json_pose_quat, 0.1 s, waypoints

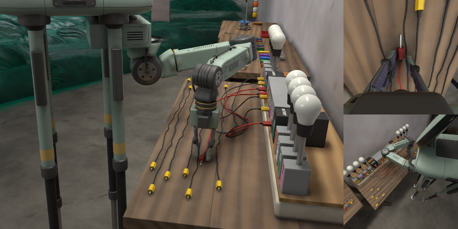R 338 -347 24, 0 1 -100, -88 47 0, 24. Base. Camera -55 -1389 588, 25 90 -37, 97 -26 2
{"arm": {"position": [0.338, -0.347, 0.024], "rotation": [0.002, -0.514, 0.858, 0.002], "gripper": 0.024}, "base": [0.000, 0.000, 0.000]}

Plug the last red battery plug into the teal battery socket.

{"arm": {"position": [0.338, -0.348, 0.022], "rotation": [0.002, -0.515, 0.857, 0.001]}}
